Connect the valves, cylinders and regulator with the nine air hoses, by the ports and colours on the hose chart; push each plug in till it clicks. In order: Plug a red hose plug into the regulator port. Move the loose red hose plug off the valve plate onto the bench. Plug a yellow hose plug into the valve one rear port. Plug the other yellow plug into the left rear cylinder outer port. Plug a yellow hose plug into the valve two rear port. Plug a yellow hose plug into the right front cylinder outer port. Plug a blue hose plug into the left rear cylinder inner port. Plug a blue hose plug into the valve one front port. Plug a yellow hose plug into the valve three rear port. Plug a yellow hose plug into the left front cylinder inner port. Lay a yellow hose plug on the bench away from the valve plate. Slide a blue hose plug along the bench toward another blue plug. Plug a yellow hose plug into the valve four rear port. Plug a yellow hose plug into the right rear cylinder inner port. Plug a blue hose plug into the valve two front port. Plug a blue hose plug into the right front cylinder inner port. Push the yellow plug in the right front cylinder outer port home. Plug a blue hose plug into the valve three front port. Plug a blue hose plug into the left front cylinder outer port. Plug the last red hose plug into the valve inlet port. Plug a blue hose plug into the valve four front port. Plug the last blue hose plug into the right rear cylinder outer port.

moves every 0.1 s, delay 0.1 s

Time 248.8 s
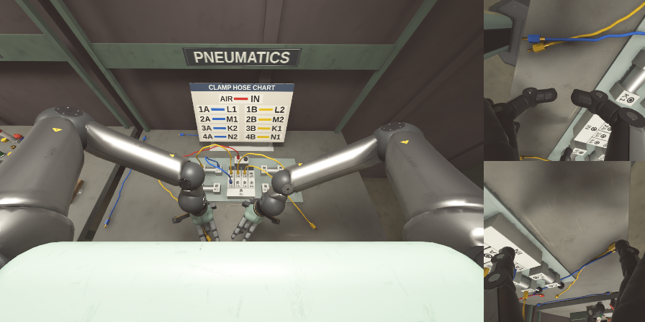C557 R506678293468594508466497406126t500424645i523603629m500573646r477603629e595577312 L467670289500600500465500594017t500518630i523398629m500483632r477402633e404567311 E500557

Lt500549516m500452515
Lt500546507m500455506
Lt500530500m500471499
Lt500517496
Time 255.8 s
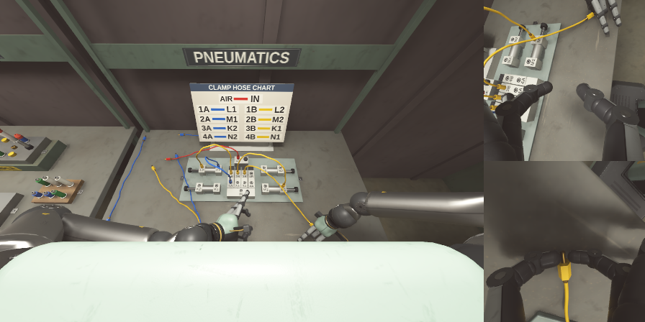C557 R589705283495600496424493436006t500487629i523600632m500511630r477603629e638573270 L507651283562569537516535408030t500525645i523398629m500477646r477425648e382603267 E500557

Rt500504500m500495500
Rt500499500m500498500 Lr500496498
R499498499t500502498i500502498m500496497r500498502 Lr500502500
R499489499t500503498i500501499m500494497r500497503 Lr500504501
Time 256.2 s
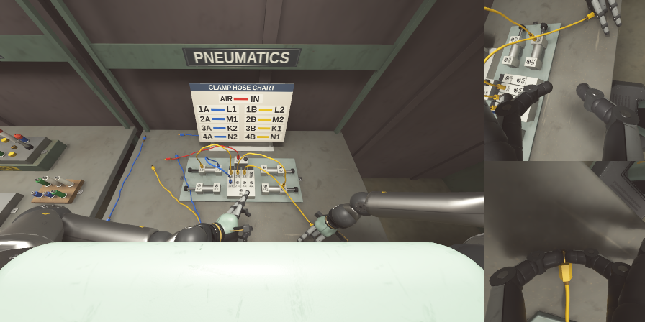C557 R589705283495600496424493436001t500489629i523600632m500508631r477603629e638573270 L507651283562569537516535408030t500525645i523398629m500477646r477421646e382603267 E500557

R497479500502499501500t500504498r500496504 Lr500505502
R489475502505495503500i500500499r500496504 Lr500508503
R480476503508491505500t500505498m500494497r500497502 Lr500509503
R469478506513486507500t500505497i500501499m500493496r500499501 Lr500506502
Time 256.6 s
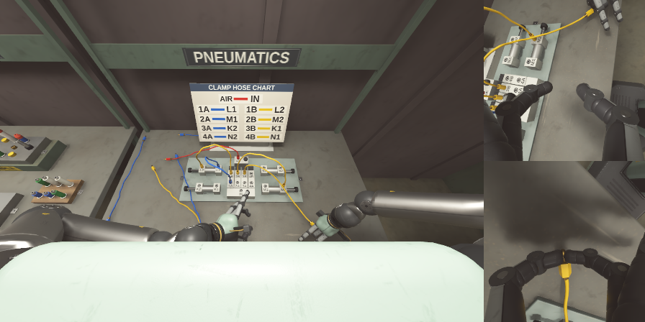C557 R587698284493600499426494433000t500489629i523598633m500507631r477599632e640569266 L507651283562569537516535408030t500525645i523398629m500477646r477427648e382603267 E500557

R461481508517482508500t500506496i500502499m500492495r500499501 Lr500505501
R456482509520481509500m500491494r500497502 Lr500504500
R456483510521481508500t500507496m500490494r500499501 L500500500r500504500
R456483510523481507500 L506502503r500505500
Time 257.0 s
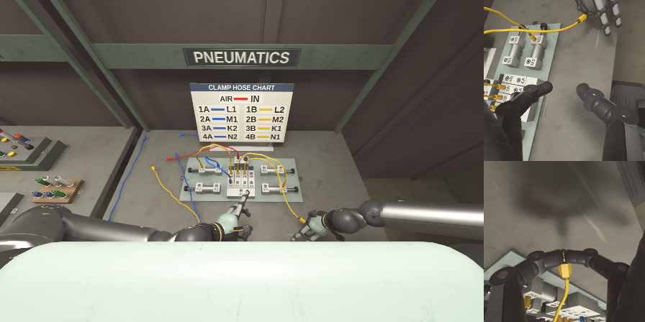C557 R571689288480596518444503417000t500490629i523597634m500507631r477597634e643568260 L507651283562569537516535408030t500525645i523398629m500477646r477436650e382603267 E500557

R456483511524482506500t500508495i500498501m500488493r500499501 L513504507r500506500
R456483511524483504500m500488492r500499500 L517506509r500507500
R456484510525484503500t500509494i500496503m500487491 L517506510r500507500
R456484510526485502500i500495503m500486491 L517505510r500507500
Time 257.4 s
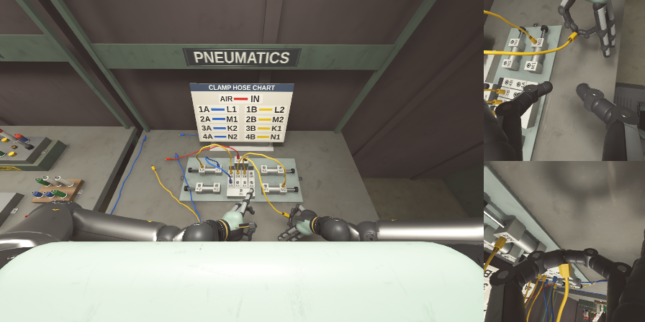C557 R552682293464584540467528410000t500490629i523596635m500507631r477596635e641575260 L512653286562569537516535408030t500525645i523398629m500477646r477443650e387606272 E500557

R457484510526486501500 L516505509r500507499e517505516
R456484510527487500500t500510493i500496502m500484489r500503498 L516505508r500507499e517504515
R458485509526488499500 L515505508r500506499e516504512
R474490505516493499500t500511493i500499501m500483488 L509503505r500507498e509502507
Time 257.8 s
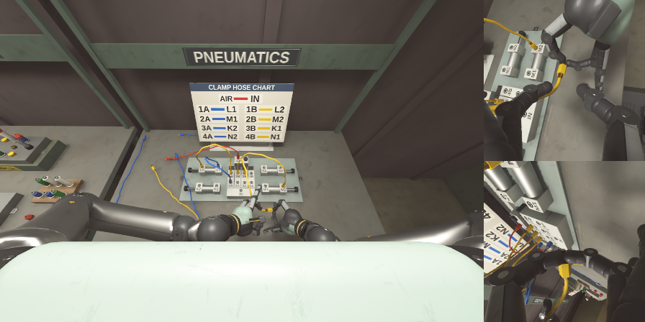C557 R533675298452565559485560422000t500490629i523590638m500507631r477592638e633590264 L519655290562569537516535408030t500525645i523398629m500477646r477452650e394608278 E500557

R490496501506498500500 Lr500506498e503501502
Rt500512492i500498502m500482487 Lr500507498
Rm500481486r500499500
Lr500504499
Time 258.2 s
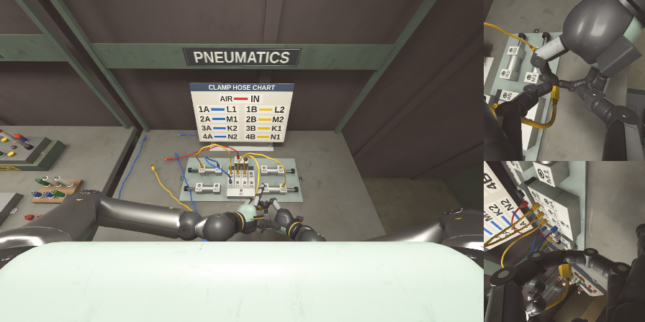C557 R527672299448556564490571430000t500490629i523589639m500508631r477595636e629596265 L522656292562569537516535408030t500525645i523398629m500477646r477459647e397609279 E500557

Rt500513491i500498501m500479485r500499501 L498504501501500500500
Rt500513490m500479484r500495503 L496513508502500499500
L494521512503500498500
Rt500514490i500498501m500477483r500497502 L493524515503501498500
